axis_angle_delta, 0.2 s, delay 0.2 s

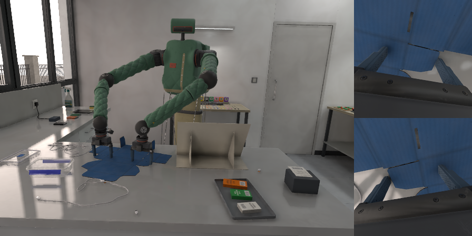R 928 -162 14, 0 4 -100, -13 99 4, 110. L 891 103 14, 0 -3 -100, -13 99 -3, 110. Base. Camera 2007 823 590, -89 -39 -23, -41 91 2

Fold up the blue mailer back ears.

right position: 0.0 0.8 1.2; rotation: 0.75 0.66 -0.04 0.4; gripper: 11.0
left position: 0.2 -0.7 1.2; rotation: -1.00 0.10 0.00 0.4
base: 0.0 0.0 0.0
